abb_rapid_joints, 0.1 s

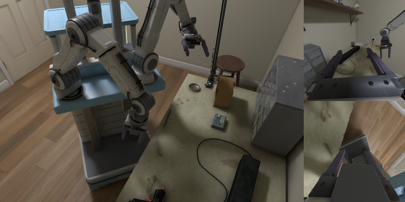R joints -35 32 105 -2 57 64, 589 20 151, -17 -16 -97, -44 -87 22, 60. L joints 111 14 134 55 105 30, 405 393 380, 96 -28 -7, -28 -96 7, 80. Torso joints 664. Camera 1105 -93 875, -67 26 -69, 35 94 2
T_ROB_R: MoveAbsJ [-34.7,31.5,105.3,-2.1,56.7,63.7], vmax, fine, tool0;
T_ROB_R: g_MoveTo 60.0;
T_ROB_L: MoveAbsJ [111.4,13.5,134.4,54.9,105.4,29.7], vmax, fine, tool0;
T_ROB_L: g_MoveTo 80.0;
Set_torso [664.0];

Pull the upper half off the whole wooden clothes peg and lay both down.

T_ROB_R: MoveAbsJ [-44.8,33.9,105.3,-14.3,52.3,77.6], vmax, fine, tool0;
